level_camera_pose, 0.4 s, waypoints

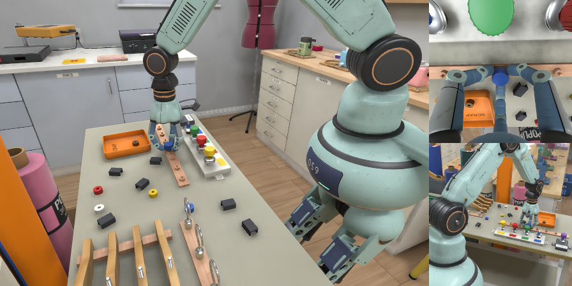R -136 384 658, 0 100 0, -17 0 -99, 27, tips 0 -21 146, 18 10 146, -19 11 147. Base. Camera 412, 0 50 87, 100 -1 0
R466596415500600500483500401027t500500500i500500500m500500500 B500500500

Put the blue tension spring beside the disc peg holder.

R466591415500600500483500401031t500497501i501501501
